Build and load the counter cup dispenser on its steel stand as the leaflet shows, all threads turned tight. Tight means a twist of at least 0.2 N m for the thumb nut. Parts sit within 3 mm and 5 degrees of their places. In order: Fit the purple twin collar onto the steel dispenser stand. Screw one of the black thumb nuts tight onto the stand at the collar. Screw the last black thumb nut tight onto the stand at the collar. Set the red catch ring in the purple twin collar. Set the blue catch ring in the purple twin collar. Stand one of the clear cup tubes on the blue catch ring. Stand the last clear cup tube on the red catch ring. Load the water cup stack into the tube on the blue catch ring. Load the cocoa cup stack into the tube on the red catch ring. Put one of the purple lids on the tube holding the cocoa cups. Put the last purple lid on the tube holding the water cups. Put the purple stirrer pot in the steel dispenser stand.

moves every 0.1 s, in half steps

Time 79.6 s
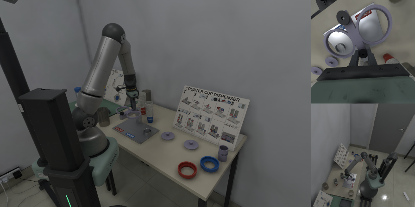C527 R455644519500600500464500593025e452521455

R500500500500606500500
R500500500500608500500
R500500500500608500500
R500500500500608500500
R499500498500608500500
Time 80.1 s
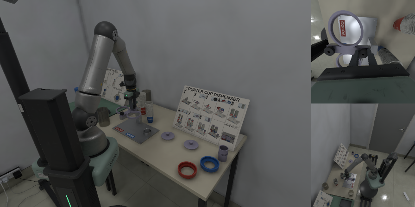C527 R455644519500600500562500578025e443519458

R499500498500608500500
R499500498500606500500
R499500498500606500500
R499500498500608500500
R499500498500608500500
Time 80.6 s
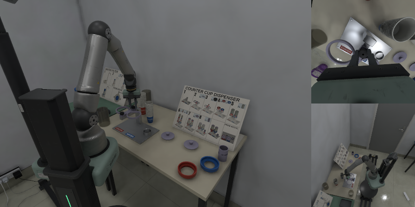C527 R455644519500600500599500486025e435518460

R499500498500608500500
R499500498498608501500
R499500498498606501500
R499500498500606500500
R499500498500608500500
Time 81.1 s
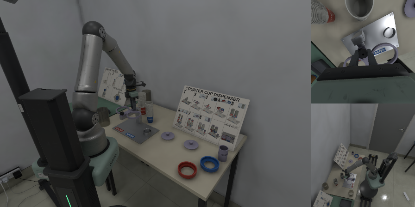C527 R455644519500600500537500407025e428519463

R497500499498608501500
R497500499500608500500
R497500499500606500500
R497500499500608500500
R497500499500608500500
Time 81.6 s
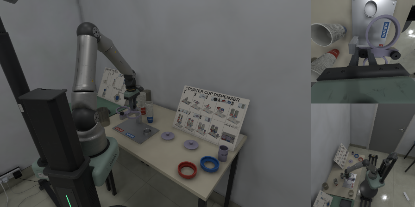C527 R455644519500600500438500421025e421519466

R498500501500582500500
R498500501500538500500
hold
hold
R498500501500498500513
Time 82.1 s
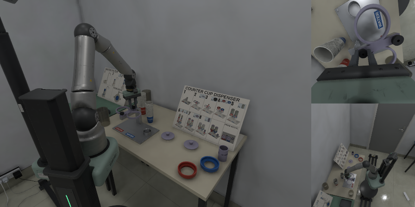C527 R455644519500600500413500450025e418520468

hold
hold
hold
R502500499500492500500
R502500499500454500500
